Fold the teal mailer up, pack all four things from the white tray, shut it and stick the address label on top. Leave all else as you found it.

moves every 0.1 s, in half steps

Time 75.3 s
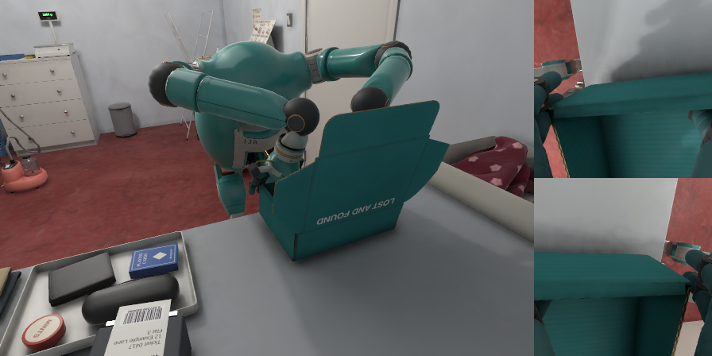C527 R498597408472595515447471580113t500436646i512566647m488566647e446531428 L553597428510595529517527405114t500565646i512435647m488434647e581530478

R509454501t500504500i500496500m500496500e514472508 L492452494t500495500i500503500m500503500
R506464499498504503500t500510500i500488500m500488500 L495462494501494496500t500489500i500511500m500511500
R510486497495510507500i500488500m500488500 L494486491502488494500t500490499
R512498494498514506500i500488500m500488500 L496498488503486495500t500492499i500510499m500510499
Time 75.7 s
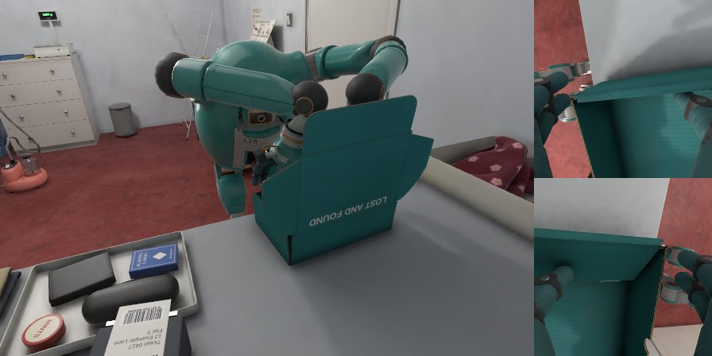C527 R500589408469594514448471580095t500444646i512556647m488557647e450527429 L552590427512594531518528406097t500557646i512443647m488442647e577527476

R512502494500518503500t500504500i500495500m500495500 L496500488501484498500i500503500m500508500
R506504495502516501500i500499500m500499500 L500502490500484500500t500496500i500504500m500504500
R504504491502514501500t500498500i500496500m500496500 L502502490500486500500t500502501i500503500m500502500
R501504488502514501500t500506501i500489500m500489500 L507502490503486500500t500495501i500510500m500508500
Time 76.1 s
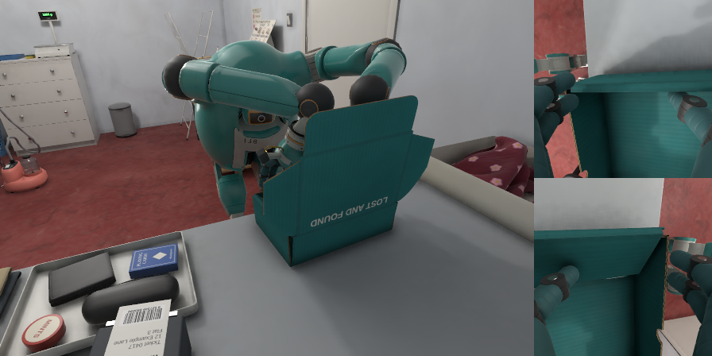C527 R502589407470593519458469585086t500448646i512551647m488552647e454528430 L551590424509594533529529409087t500553646i512448647m488448647e574528475

R496504488502514501500t500515500i500483500m500483500 L513502492503486500500t500486500i500516499m500515499
R491504484502516501500t500518499 L518504495503484500500t500481499i500517499m500517499
R487504484503518502500t500497499i500507500m500507500 L521504498503482500500t500502499i500495500m500496500
R486502485505516503500t500488499 L521502498504482501500t500510499
